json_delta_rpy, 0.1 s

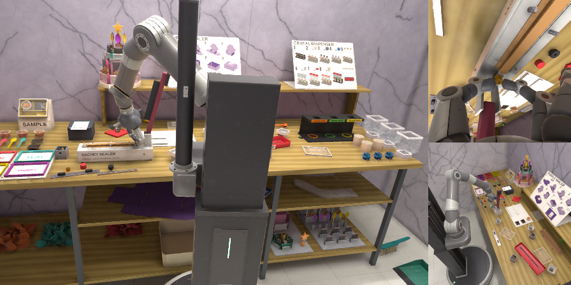R 470 385 88, 30 -15 -94, 78 61 15, 10, tips 0 -19 158, 30 122 159, 0 14 160, -30 120 161. Base. Camera -1008 149 739, 91 -8 -40, -6 -100 7

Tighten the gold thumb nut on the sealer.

{"arm": {"position": {"x": 0.4, "y": 0.0, "z": 0.2}, "rotation": {"roll": -0.2, "pitch": 0.0, "yaw": -11.1}, "grip": 0.00, "thumb": {"thumb_x": 0.0, "thumb_y": 0.9, "thumb_z": 0.0}, "index": {"index_x": 0.0, "index_y": -2.4, "index_z": 1.6}, "middle": {"middle_x": 0.0, "middle_y": -1.2, "middle_z": -0.5}, "ring": {"ring_x": 0.0, "ring_y": -2.8, "ring_z": 2.5}}}
